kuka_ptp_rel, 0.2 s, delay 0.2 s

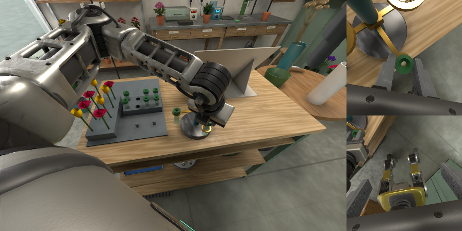R joints 144 30 -104 101 -42 97 -112, 327 -96 422, 0 0 -100, 0 -100 0, 110. L joints 97 32 -101 126 -114 80 89, 403 69 161, 42 -5 -91, -14 -99 0, 27. Torso joints 473. Base. Head 30 48. Camera 108 39 484, 58 33 -74, 50 -87 0

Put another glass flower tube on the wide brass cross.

L: PTP_REL {A1 -0.92, A2 -0.18, A3 -0.57, A4 -0.25, A5 -1.26, A6 -0.33, A7 0.33}
L: GRIP(1.3)
